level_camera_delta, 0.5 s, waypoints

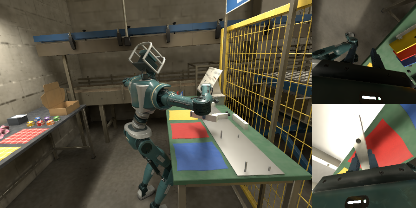R 321 457 1068, -1 100 0, -63 0 -78, 24. L -47 405 1670, -1 100 -1, 94 1 33, 42. Base. Camera 559, -2 30 95, 100 7 0

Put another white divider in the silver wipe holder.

R516500461500567501476 L500500500 B500500500
